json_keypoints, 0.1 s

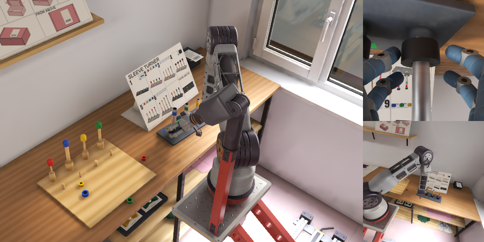R 724 -240 60, 69 14 -71, -19 98 0, 53, tips 18 -35 146, 18 35 147, -18 34 147, -18 -35 146. Base. Camera -217 962 1425, 45 -61 -65, -77 -64 6
{"arm": {"points": [640.8, -256.2, 145.3, 731.1, -275.6, 60.3, 716.9, -203.5, 60.4], "thumb": [18.1, -34.8, 146.3], "index": [18.4, 34.7, 146.5], "middle": [-18.4, 34.5, 146.6], "ring": [-18.4, -35.0, 146.1]}, "base": [0.0, 0.0, 0.000]}

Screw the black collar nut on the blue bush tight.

{"arm": {"points": [643.2, -260.0, 147.7, 734.2, -276.6, 62.9, 717.5, -204.7, 63.0], "thumb": [18.1, -34.1, 146.3], "index": [18.4, 34.4, 146.5], "middle": [-18.4, 34.6, 146.6], "ring": [-18.4, -35.3, 146.2]}, "base": [0.0, -0.1, 0.000]}
